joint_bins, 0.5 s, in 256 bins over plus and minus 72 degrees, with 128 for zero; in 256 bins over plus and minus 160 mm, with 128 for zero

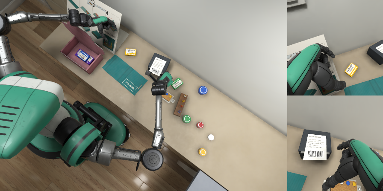R joints 85 69 -83 104 -115 50 -119, 581 -266 118, 6 32 -95, 98 -20 -1, 72, tips 15 -12 123, 15 106 123, 6 44 74, -10 40 66, -21 39 59. L joints -40 136 44 101 103 -28 60, 594 120 231, 1 -47 -88, -100 -1 -1, 50, tips 15 -2 124, 15 -91 125, 6 -43 74, -10 -40 66, -22 -39 59. Torso joints 233. Base. Camera 237 -394 1162, 18 14 -97, 60 -80 0

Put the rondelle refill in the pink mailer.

124 117 129 86 142 120 98 191 128 128 128 128 128 128 128 128 128 128 128 128 128 128 128 128 128 128 128 128 128 128 133 128 128 128 128 128 128 128 128 128 128 128 128 128 128 128 128 128 128 128
